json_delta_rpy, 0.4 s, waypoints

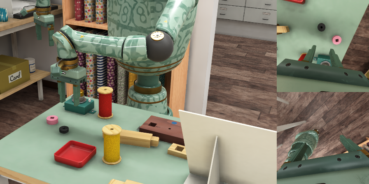R 295 -383 939, 0 0 -100, 0 -100 0, 110. L 476 147 887, 0 0 -100, 40 -92 0, 46. Base. Camera 1044 1181 1432, -59 -70 -40, -77 63 3

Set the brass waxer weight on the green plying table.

{"right": {"position": {"x": 0.0, "y": -0.1, "z": 0.0}}, "left": {"position": {"x": -64.2, "y": -58.1, "z": 31.3}, "rotation": {"roll": 0.1, "pitch": 0.2, "yaw": -27.9}}, "base": {"forward": 0.1, "left": -0.1, "turn_left": 0.0}}
